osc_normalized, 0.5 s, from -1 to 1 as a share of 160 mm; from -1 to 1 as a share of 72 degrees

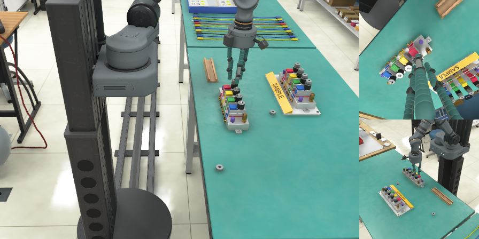R 453 105 106, 0 0 -100, -3 100 0, 31. Base. Camera 165 -1079 759, 5 81 -58, 100 -5 3

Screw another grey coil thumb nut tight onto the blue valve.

[0.204, -0.143, 0.094, 0.002, 0.003, 0.498, 0.51, 0.000, 0.000, 0.000]
